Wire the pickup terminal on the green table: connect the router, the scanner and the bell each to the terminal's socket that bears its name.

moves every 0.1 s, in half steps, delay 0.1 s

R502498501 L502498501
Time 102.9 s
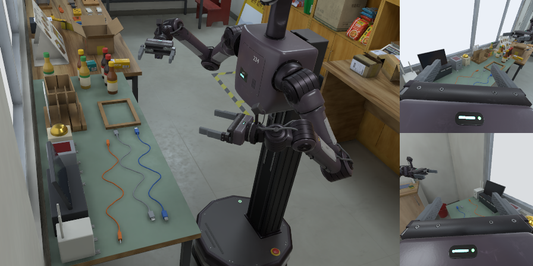C534 R468662606493507401400500507110e530699701 L520665510409507541541501591110e635704514

B504503499
B515509496
B528517493
R496502489 B539524490
B543527489
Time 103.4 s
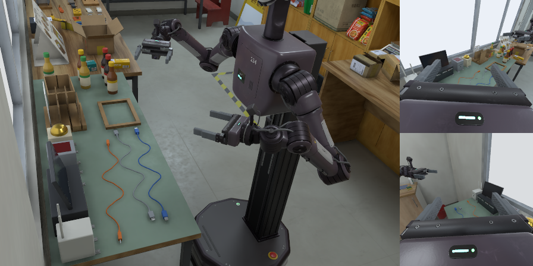C534 R462661599491507401400500509110e525699692 L511665502410507542542502591110e626704502

B540525490
B531519493
L511494512 B518510496
hold
hold
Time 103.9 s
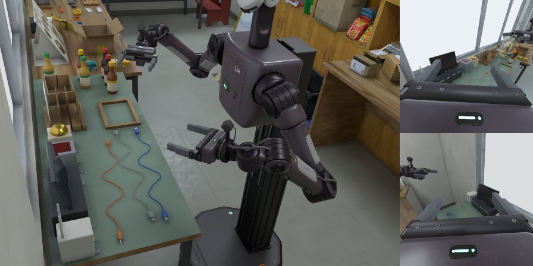C534 R451662587488507401401500512110e518699680 L498666488411507545545501589110e615704488

hold
hold
hold
hold
hold
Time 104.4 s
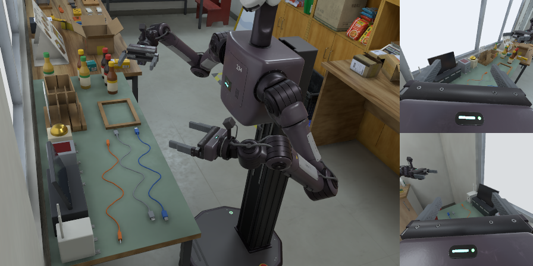C534 R452662588488507401401501512110e518699680 L499666489411507544545501590110e615704488

hold
hold
hold
R500496500 L500496500
R500486500e497486500 L501486498e498486499
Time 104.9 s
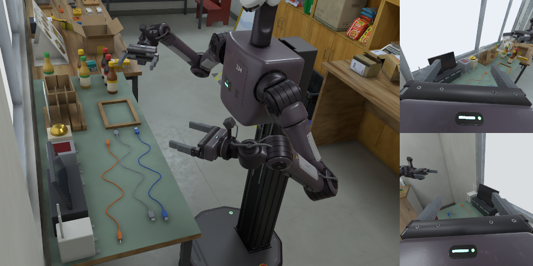C534 R452661588488507401401500512110e518699680 L499665490411507544545501590110e615704488

R503472500e500472500 L503472500e500472500
R504458501e500460500 L504460501e500460497
R504448501e494456501 L503450503e498456493
R502450501e494454501 L502448501e495456493
R502456501e497456500 L502454501e498458496
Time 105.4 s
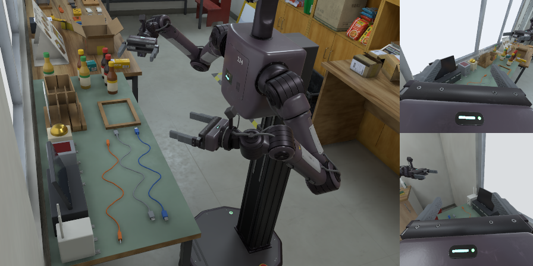C534 R452650588488507401401500512110e517688680 L499654490411507544545501590110e614694487

R503460500e500458500 L503458500e498458499
R503458500e500458500 L503458500e500458500
R503458503e500458500 L503458500e500458500
R503456503e499458502 L503458503e500458497
R503460500e499460502 L503460503e498460499
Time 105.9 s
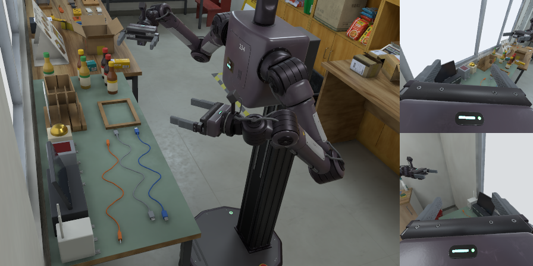C534 R452639588488507401401500512110e517677680 L499642490411507544545501590110e614683487

R503464500e500462500 L502464501e500460500
R502472501e504464498 L503472500e502462507
R502486501e504478498 L503486500e502478507
hold
hold
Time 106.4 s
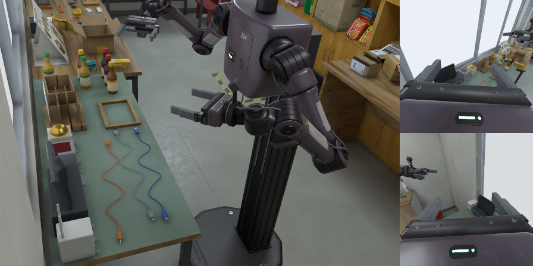C534 R452633588488507401401500512110e518670680 L499637490411507544545501589110e615675489

hold
hold
R500518497505506497492 L495520506499494494490
R495542496511514493478 L483546512499488486475
R491564495513522490500 L473570517498482480500
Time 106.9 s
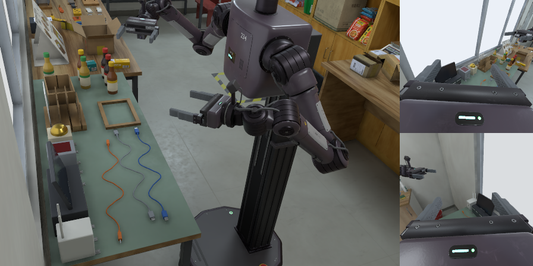C534 R451638587484511402401502517110e520671680 L497642491409512540541499591110e616676490

R489578494517526488465 L468584520498478477462
R488584493519526487500 L467588522499476476500
R485584493519528487480 L467588522499476476462
R487584494519528487500 L467590522497476475500
R489582494519528487491 L468592520499476473483
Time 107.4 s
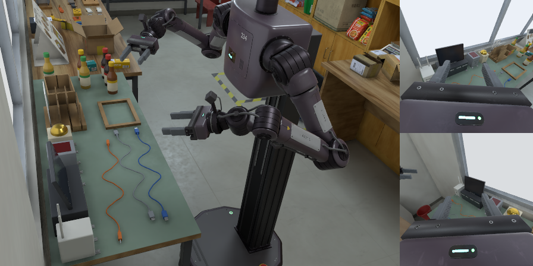C534 R447660585463530412410509542066e529674679 L487666496408533520519494598060e616678494

R489584494519526487500 L468590520497476475500
R489582494519526487494e513514487 L469588519497476475494e469530529
R488582495520528488500e510518482 L469588521497476475500e465534539
R488582495520528488496 L469588521499476476500e465532539
R490584497519528487500 L469590521499476476500e467526530
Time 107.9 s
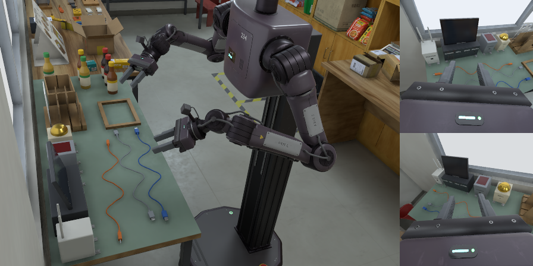C534 R443684583447550431425510565047e533677676 L478691502416554499495494600047e608685502

R490582497519528487500 L469590521497476475500e461516504
R491582495519526487500 L471588523497476475500e447502454
R493582496519526487500 L475586521499478476497e430492424
R493582496517528488500 L481576513499480479500e426490432
R494578495517526488497 L485556509498484483500e437496464
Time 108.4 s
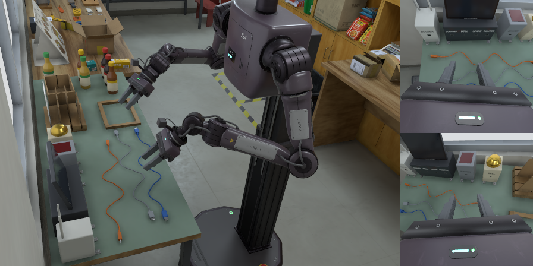C534 R440707582440567456445505583047e534683668 L469715507433572483473498596047e593686491

R497566497516522490500 L494528508e465502489
R498550499514518493500 L499506507e489504501
R502526501508510496500 L503498503500500500500e497502503
R502506501 Le497502503
L502498501
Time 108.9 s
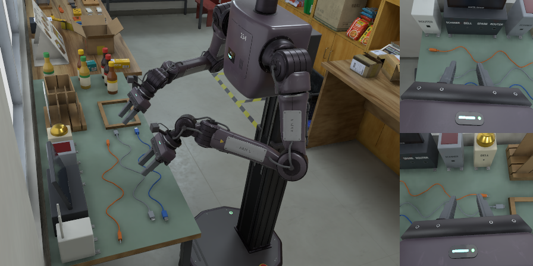C534 R439719582440574471456500590044e531684666 L468719508436574480470500595044e588686489

hold
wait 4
R504498501
L504498501
hold
hold
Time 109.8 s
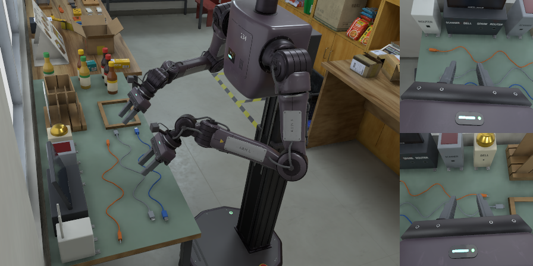C534 R439719582440574471456500590044e531684666 L469718508436574480470500595044e588686489

hold
R494506501500510500500 L499502494500490500500
R486514501500520500496 L497506487500480500497
R480522502500530500500 L492510481500472500500
R477526502500536500494 L492512475500466500500
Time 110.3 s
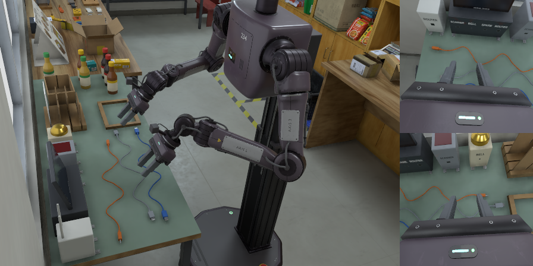C534 R436722582436574479469500595044e525683666 L468720506439574472458500591041e582684484

R478526505500538500500 L493512474500464500500e432482475
R481522505500538500500 L495514475500464500500e430482484
R485518506500538500500 L496514476500464500500e429480489
R486516507500538500500 L496512473499462502497e431482493
R488516505500538500500 L495512475499462502500
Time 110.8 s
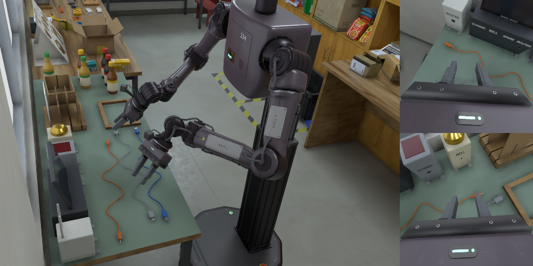C534 R431728583434575503505500600038e507680660 L465724498452574452429500571038e564678479

R487516503500538500500 L495514475500464500500
R489516504500538500497 L493514474500464500500
R492514504500538500500 L494516472500464500500
R492512504500538500500 L494516472500464500500
R492512504500538500500 L493518471500464500497
